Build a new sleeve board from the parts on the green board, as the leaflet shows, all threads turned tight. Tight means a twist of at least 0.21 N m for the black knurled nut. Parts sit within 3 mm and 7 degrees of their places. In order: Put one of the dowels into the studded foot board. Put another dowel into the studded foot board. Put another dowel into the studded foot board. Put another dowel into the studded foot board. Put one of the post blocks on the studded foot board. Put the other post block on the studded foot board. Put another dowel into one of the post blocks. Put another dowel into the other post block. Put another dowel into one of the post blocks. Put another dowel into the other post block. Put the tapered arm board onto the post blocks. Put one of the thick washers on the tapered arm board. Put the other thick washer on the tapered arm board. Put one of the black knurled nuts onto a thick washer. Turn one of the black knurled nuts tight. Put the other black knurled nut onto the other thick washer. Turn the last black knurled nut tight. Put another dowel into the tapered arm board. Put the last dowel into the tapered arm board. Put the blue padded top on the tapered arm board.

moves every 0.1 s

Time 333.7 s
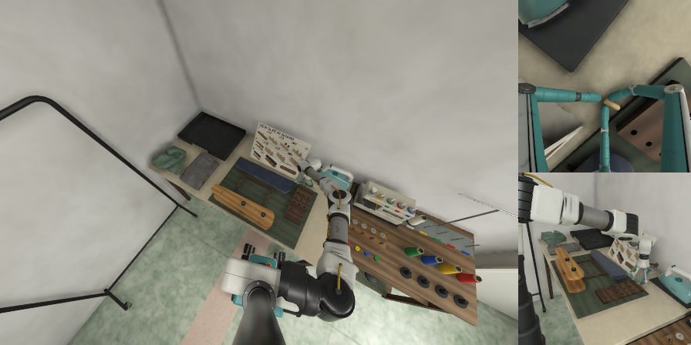C560 R585802402500600500471500404014t500487667i512506667m488507667e590684321

Rt500501500i498499499m502499499
Rt500501500i497499499m502498499
Rt500502500i497499499m503498499
hold
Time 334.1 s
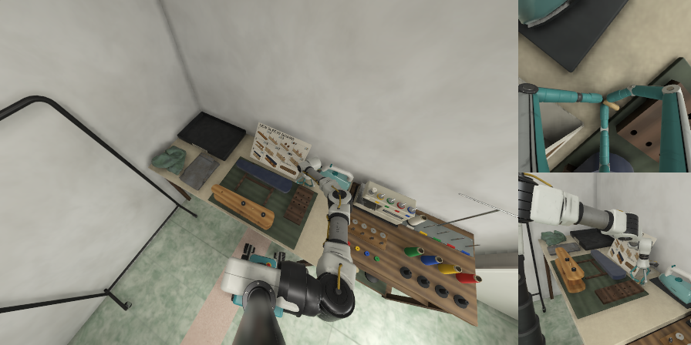C560 R585802402500600500471500404009t500489667i510505667m490505667e590684321

Rm503499499
R499499499
hold
hold
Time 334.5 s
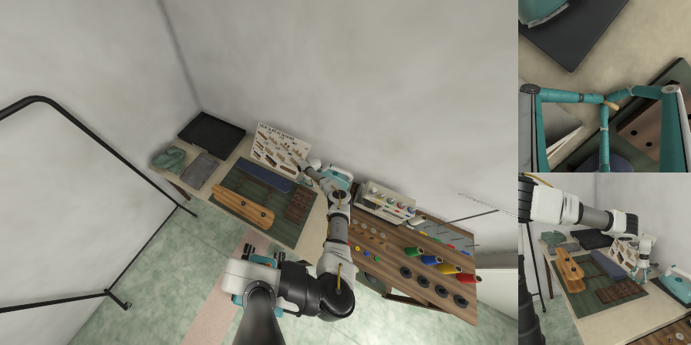C560 R585802402500600500471500404007t500491666i509505667m490505667e589684321

R499499498t500499500
hold
hold
hold
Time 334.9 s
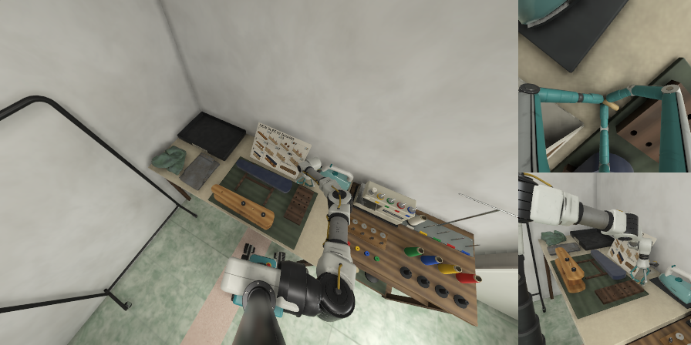C560 R585802402500600500471500404007t500491666i509505667m490505667e590684321

R499496499
R499494499
R499492499
hold
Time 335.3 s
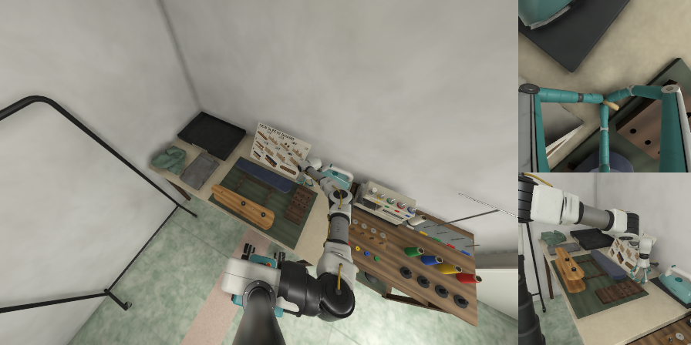C560 R585801402500600500471500404008t500491666i510505667m490505667e590683321

hold
hold
R499487498
R499473498
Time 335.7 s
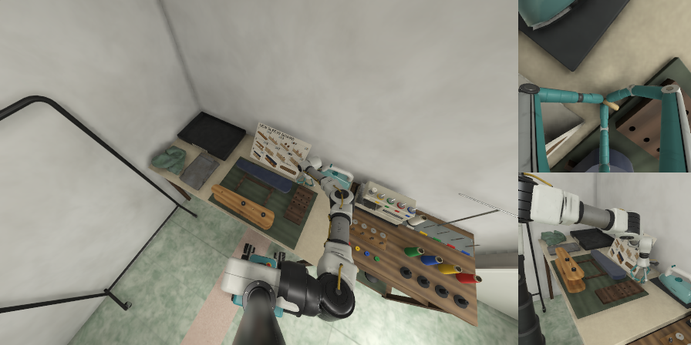C560 R585799402500600500471500404008t500491666i510505667m490505667e591682321

R499455499
R499443499e524463497
R499435499e523458496
R499432499
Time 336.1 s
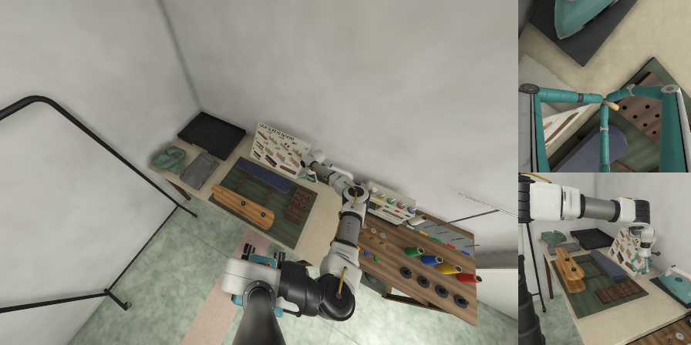C560 R585781402500600501471500404008t500491666i510505667m490505667e600670319

R499435498
R499443498
R499461499
hold
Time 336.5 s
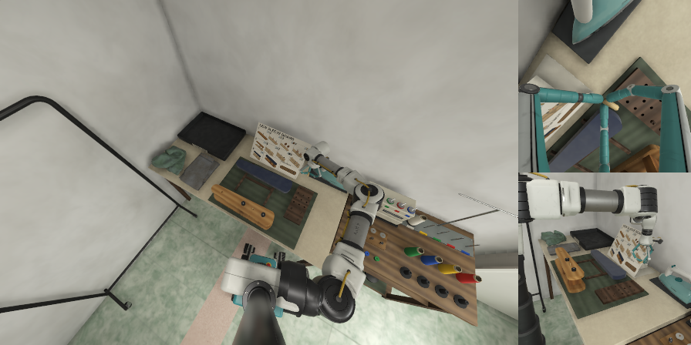C560 R585763402500600500471500404008t500491666i510505667m490505667e606659318

R498493499
hold
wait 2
R500498498
R502499498 B500500502
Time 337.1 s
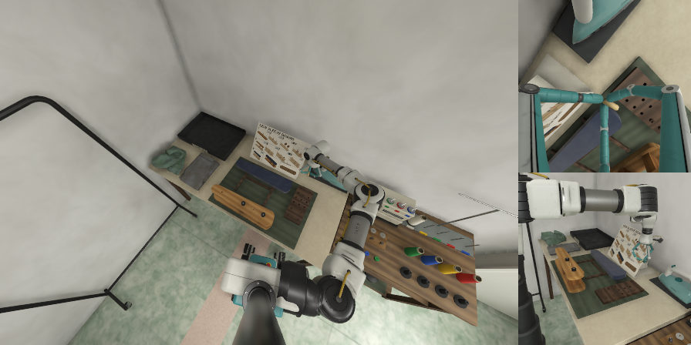C560 R584763402500600500471500404008t500491666i510505667m490505667e606659317

R505499496500501500500 B500500505
R508499494500502500500 B500500507
R510498492500503500500e507496495 B500500509
R513498491500503500500e509497493 B500500512
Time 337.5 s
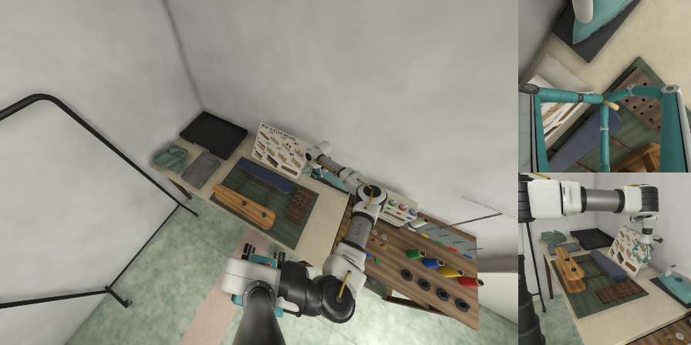C560 R587763401499600500469500405008t500491666i510505667m490505667e608658316

R516498489500503500500e511497492 B500500514
R519499487500503499500 B500500516
R522498485500504499500 B500500517
R523498483500505500500 B500500519
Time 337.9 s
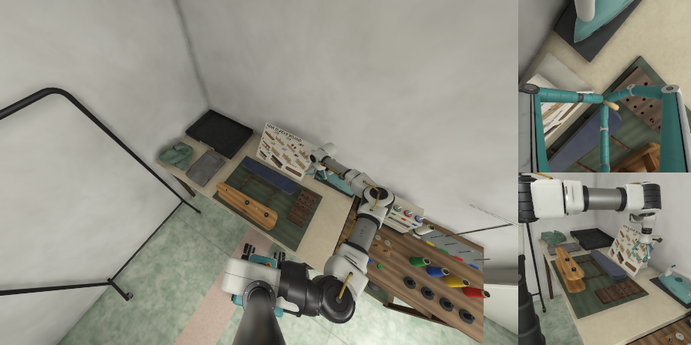C560 R593762397500600500466500406008t500491666i510505667m490505667e612656312

R525499482500505500500 B500500521
R526499481500505500500 B500500522
R528499480500506500500 B500500523
R528498478500506500500e519498481 B500500523
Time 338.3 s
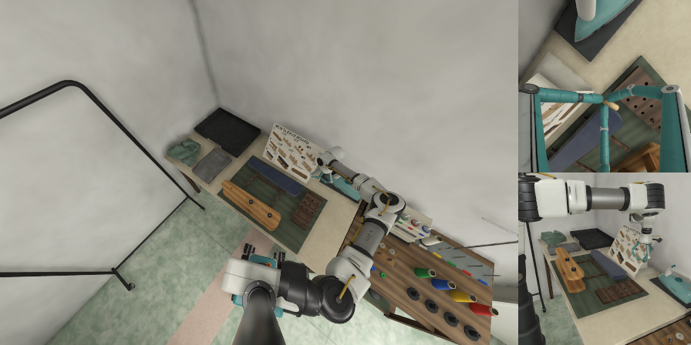C560 R602763391500600500460500408008t500491666i510505667m490505667e619656306

R528498477500506500500e519496479 B500500524
R528498476500506500500e518496480 B500500524
R528499475500506500500 B500500524
R528498475500506500500 B500500524
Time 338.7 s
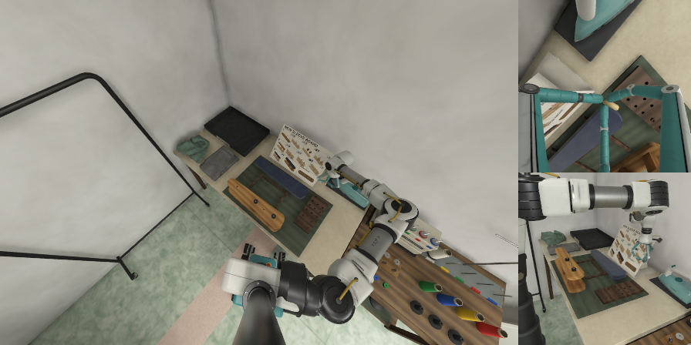C560 R612763384499600500453500412008t500491666i510505667m490505667e626654299

R526499475500506500500 B500500524
R525499475500506500500 B500500523
R523499476500505500500 B500500521
R522498477500505499500 B500500520
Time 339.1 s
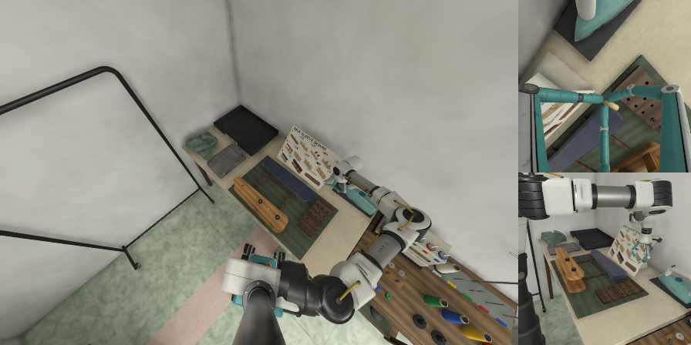C560 R621763376499600501448500415008t500491666i510505667m490505667e632654291

R520498478500505499500 B500500519
R519498479499505500500 B500500518
R516499481499504500500e508498485 B500500516
R514498484500503500500e507497486 B500500514
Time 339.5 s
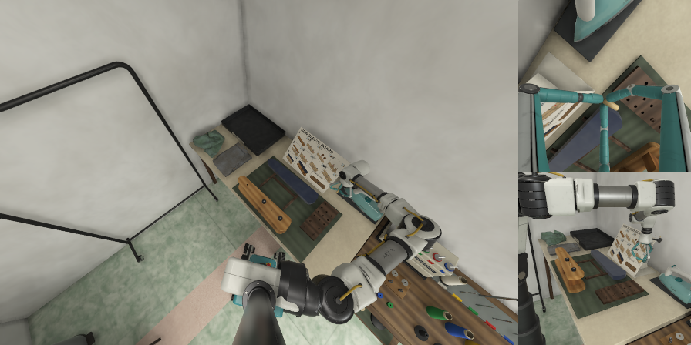C560 R628763369500600500443500418008t500491666i510505667m490505667e636654284

R511498486500503500500 B500500511
R509498488 B500500509
R506499490500502500500 B500500507
R504499493 B500500505
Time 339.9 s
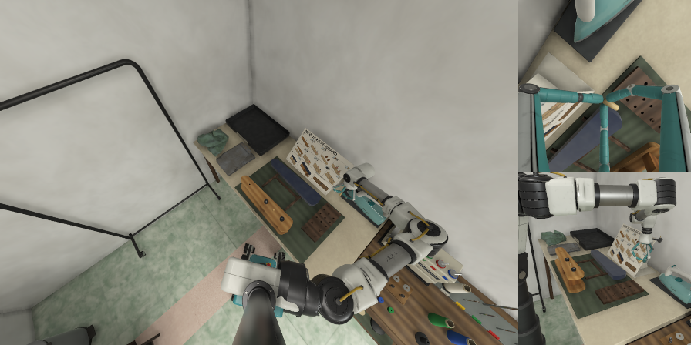C560 R632763365499600500441500420008t500491666i510505667m490505667e638653280

hold
R500498497
hold
hold
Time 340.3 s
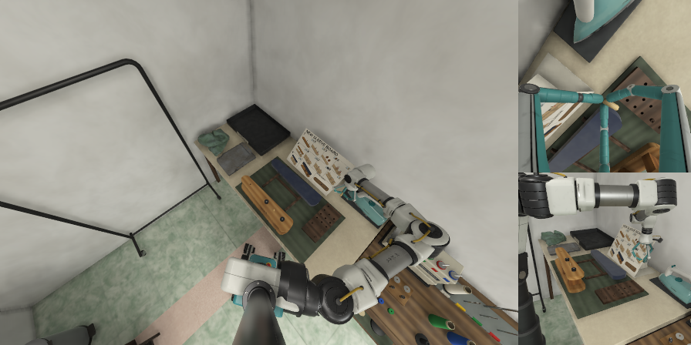C560 R633763365500600500440500420008t500491666i510505667m490505667e638653279

R499499499
hold
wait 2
R487498501502498501500
R475497503504495503500
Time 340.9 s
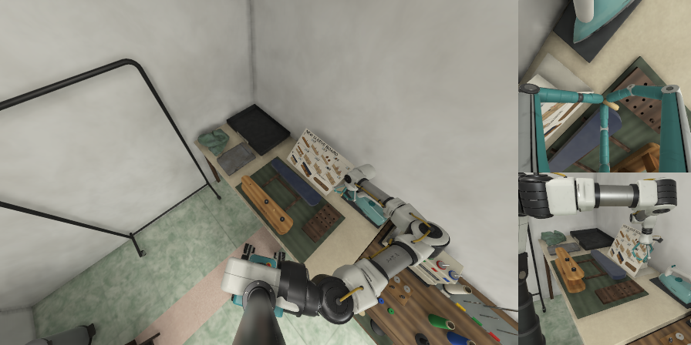C560 R632763365499600501440500420008t500491666i510505667m490505667e638653279

R458495505507490505500
R446493507509487506500
R438492508511484507500e503501493
R434492509512483507500e502500495
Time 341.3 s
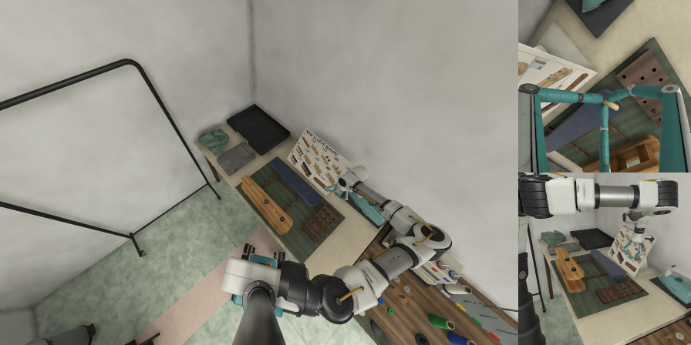C560 R616761368492599509452504413008t500491666i510505667m490505667e639654277

R433492509513483507500e501502497
R433493509513483507500e500505500
R433493508514484506500e500506500
R433494509515484506500
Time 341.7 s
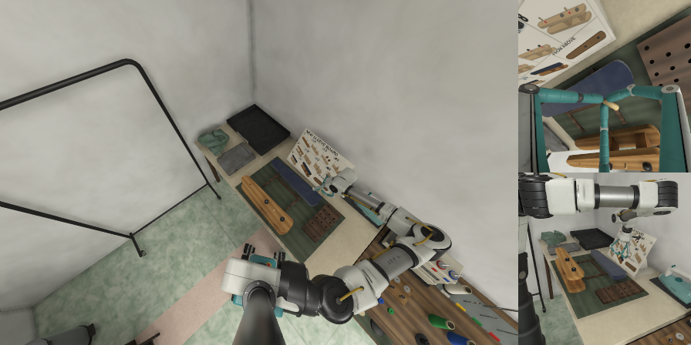C560 R593759372482596521469515406008t500491666i510505667m490505667e639654277

R433493509515484505500
R433493509515484505500
R432494509516484505500
R432494509517485504500
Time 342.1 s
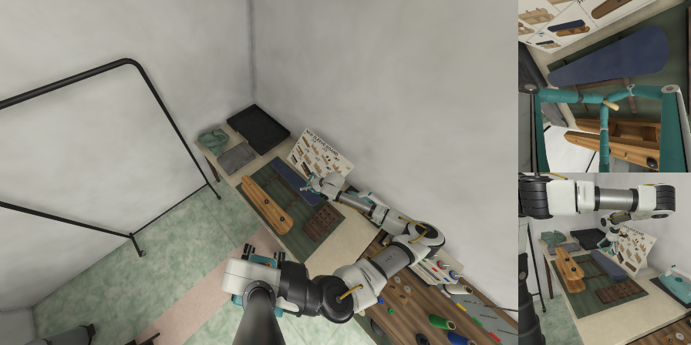C560 R571756376472590533485530406008t500491666i509505667m490505667e638658280

R433495509517485503500
R433495509517486503500
R433495509518486503500
R432496509518486502500
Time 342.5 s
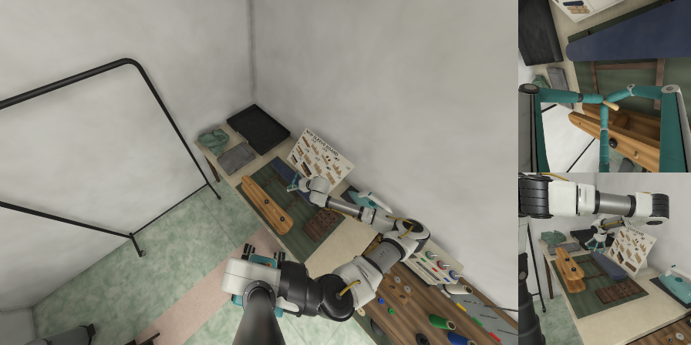C560 R548754380463581544500548412008t500491666i509505667m490505667e635666285

R432496509518486501500
R432496509519487501500
R433497510519488501500
R433498509520489501500
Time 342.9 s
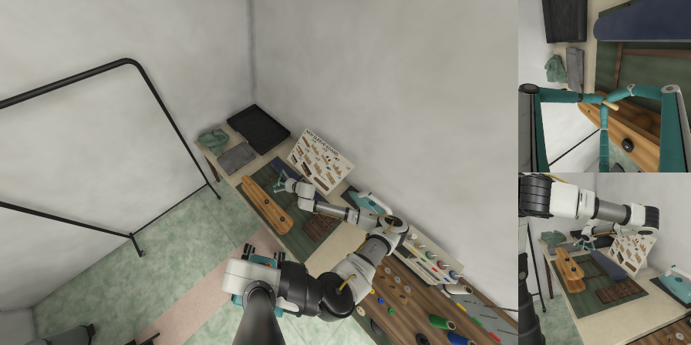C560 R525753383454571554512565425008t500491666i509505667m490505667e628678291

R433498510520489500500
R432500510520489500500
R432501510521490499500
R432504510521491499500
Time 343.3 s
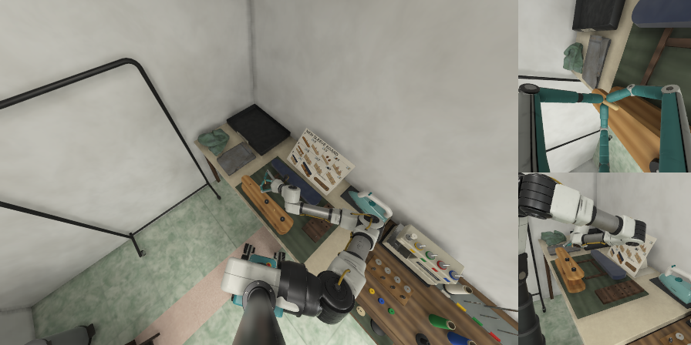C560 R502752387447558562521580444008t500491666i509505667m490505667e617694297

R435507509521492498500
R440511508519492498500
R456518506514494499500
R473521503509497500500
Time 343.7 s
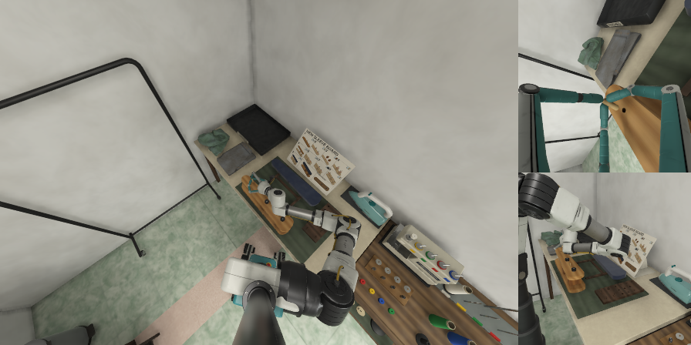C560 R482755391442545568527589464008t500491666i509505667m490505667e602710298

R489517500
hold
hold
R499500500
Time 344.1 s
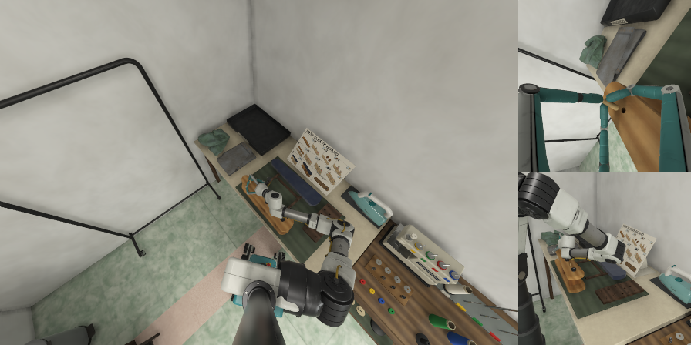C560 R480759391441542569527591468008t500491666i509505667m490505667e599715296

hold
hold
hold
R499503499
R498507498500500499500
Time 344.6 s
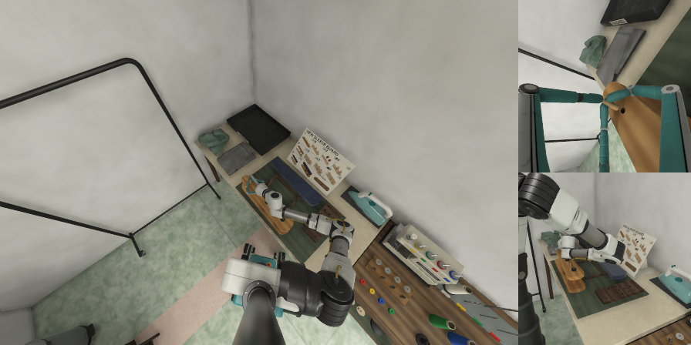C560 R480760391441542569527591468008t500491666i509505667m490505667e599716295

R498510498
R498509498
R499507499
R499505500
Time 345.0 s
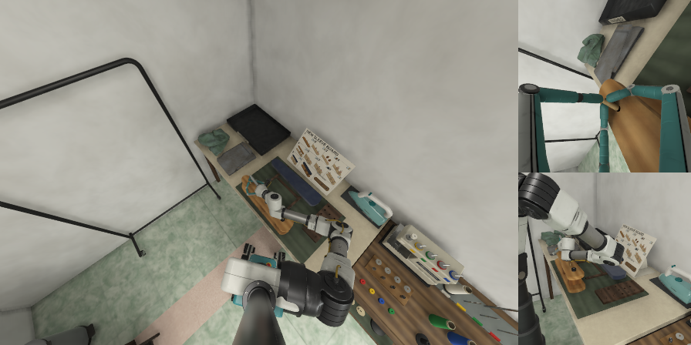C560 R480763391441542569528591468008t500491666i509505667m490505667e598717294

hold
hold
R500500498
R500500497
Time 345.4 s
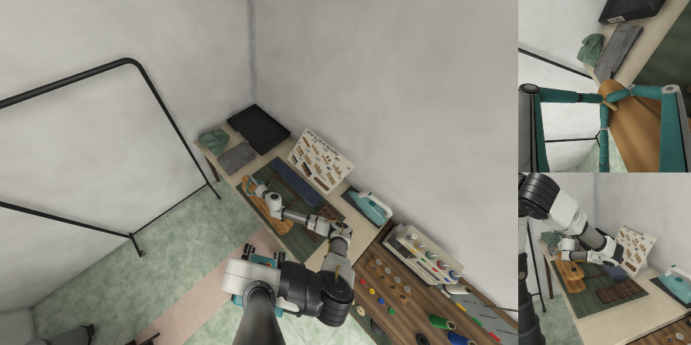C560 R480764391441542569528591468008t500491666i509505667m490504667e597718294

R501500496498499499500
R501500496497499498500
R501500497496500496500
R501501497496500496500
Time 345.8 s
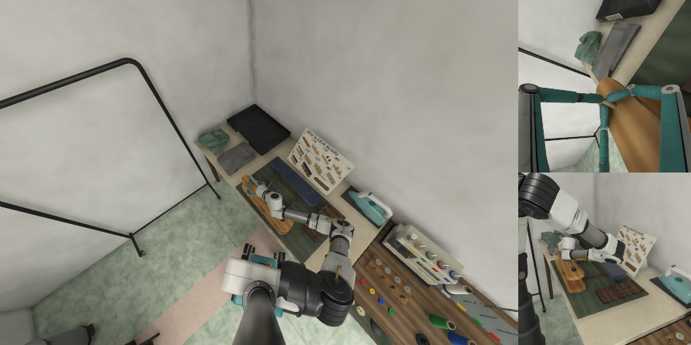C560 R480764390442545568529589466008t500491666i509505667m490504667e599715296

R501501497495500496500
R501501497495500496500
R501500498
hold
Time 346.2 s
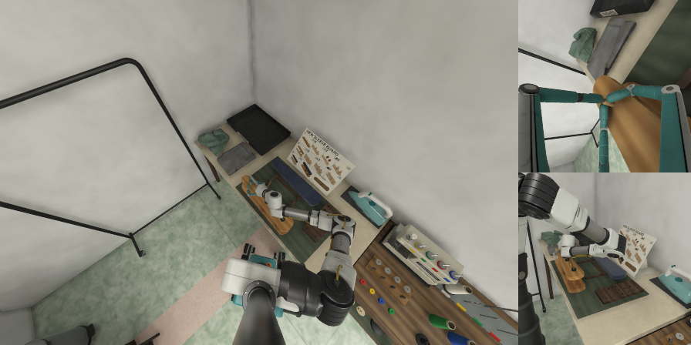C560 R481765389444551565533586461008t500490666i509505667m490504667e600710300

hold
hold
hold
hold
hold
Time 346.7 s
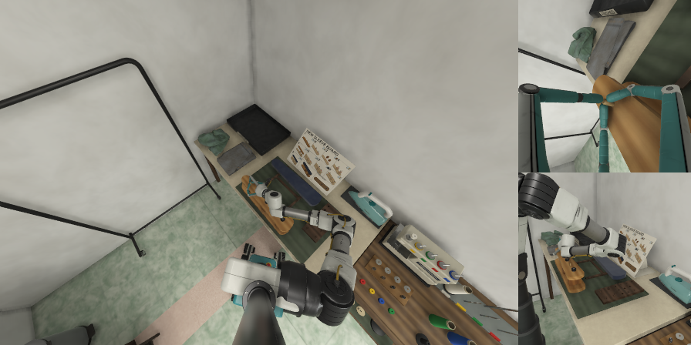C560 R481765389444552565533586461008t500490666i510505667m490504667e600710301

R500500500
hold
hold
hold
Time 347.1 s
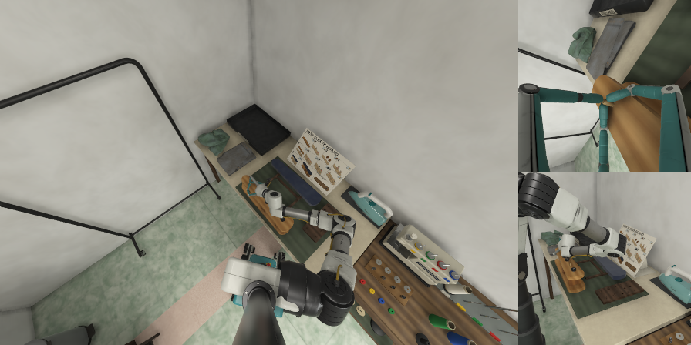C560 R481765389444552565533586461008t500490666i509505667m490504667e600710301

R498501500494500495500
R498503500488500490500
R497503500484500486500
R498505499482500484500
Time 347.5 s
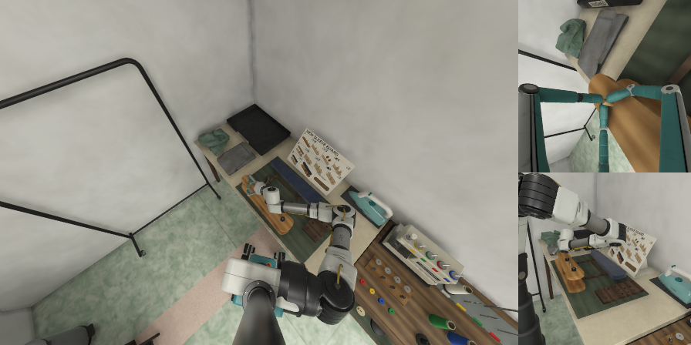C560 R481767389450565558542576451008t500490667i509504667m490503667e598700309

R499505499482500484500e478443541
R499505499483500485500
R499504499485500487500
R499503498488500490500
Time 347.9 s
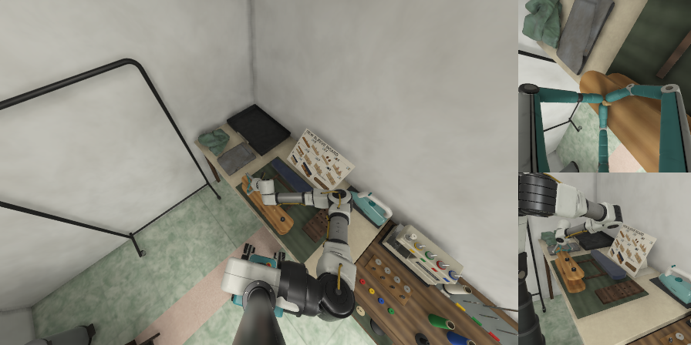C560 R482770388462581544553558438007t500490667i510503667m490503666e590683322

R500502498492500494500
hold
hold
hold
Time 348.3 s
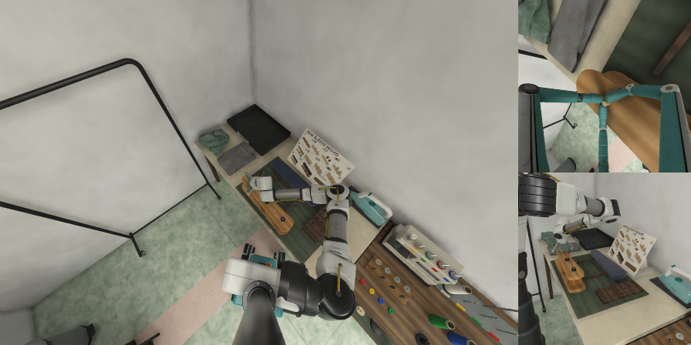C560 R483771387466585540555553435007t500490667i509503666m490502666e587677325

hold
R499499499500500500500
hold
hold
